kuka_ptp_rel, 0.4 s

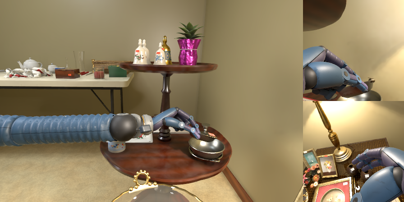R joints 46 23 -31 136 32 -87 95, 610 24 257, 11 82 -57, 96 -23 -15, 116, tips 15 -27 139, 23 111 142, 6 111 142, -11 111 137. L joints 4 55 9 101 -24 -18 114, 761 687 104, 86 -15 -49, -47 -59 -66, 0, tips 18 -35 144, 15 -48 142, 6 -37 68, -9 -36 58. Torso joints 169. Camera 596 188 344, 4 97 -25, 100 -4 1

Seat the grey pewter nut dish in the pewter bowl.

R: PTP_REL {A1 -0.08, A2 0.04, A3 0.01, A4 0.04, A5 -0.03, A6 0.03, A7 0.01}
L: PTP_REL {A1 3.99, A2 -6.17, A3 -0.28, A4 -5.51, A5 -5.53, A6 4.47, A7 -0.97}
L: GRIP(0.1)
